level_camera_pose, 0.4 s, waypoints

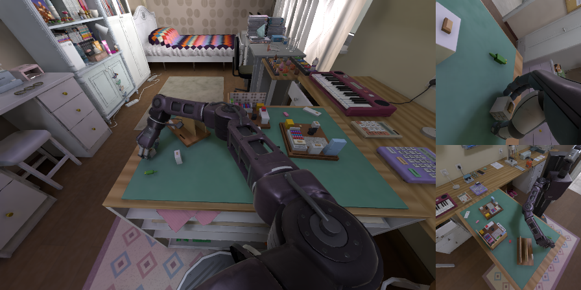R -278 441 392, -31 94 13, -40 0 -92, 46, tips 13 10 104, 20 69 105, 5 69 105, -9 33 55, -18 33 50. Base. Head -38 46. Camera 469, -1 72 69, 100 1 0
R431610348469594513460500408046t500500500i500500500m500500500r500500500l500500500 B500500500 E500500

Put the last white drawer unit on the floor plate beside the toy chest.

R431610348469594513460500408035t500505500i500495500m500495500r500500499
